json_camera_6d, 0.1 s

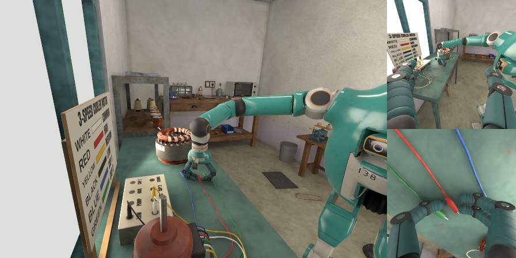R 23 208 711, 0 92 40, -98 -9 20, 25, tips 0 -22 129, 12 20 130, -12 20 130. L 418 60 181, -50 -20 84, 87 -9 49, 126, tips 0 75 145, 12 -74 147, -12 -74 147. Camera 405, 3 -96 -29
{"right": {"position": [0.023, 0.208, 0.711], "rotation": [-0.217, 0.390, -0.895, -0.976, -0.087, 0.199], "gripper": 0.025, "thumb": [0.000, -0.022, 0.129], "index": [0.012, 0.020, 0.130], "middle": [-0.012, 0.020, 0.130]}, "left": {"position": [0.418, 0.060, 0.181], "rotation": [0.020, -0.976, -0.217, 0.866, -0.092, 0.492], "gripper": 0.126, "thumb": [0.000, 0.075, 0.145], "index": [0.012, -0.074, 0.147], "middle": [-0.012, -0.074, 0.147]}}

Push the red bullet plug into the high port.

{"right": {"position": [0.024, 0.209, 0.712], "rotation": [-0.213, 0.395, -0.894, -0.977, -0.086, 0.195], "gripper": 0.018, "thumb": [0.000, -0.017, 0.130], "index": [0.012, 0.016, 0.131], "middle": [-0.012, 0.016, 0.131]}, "left": {"position": [0.418, 0.060, 0.181], "rotation": [0.019, -0.976, -0.216, 0.866, -0.092, 0.492], "gripper": 0.126, "thumb": [0.000, 0.075, 0.145], "index": [0.012, -0.074, 0.147], "middle": [-0.012, -0.074, 0.147]}}
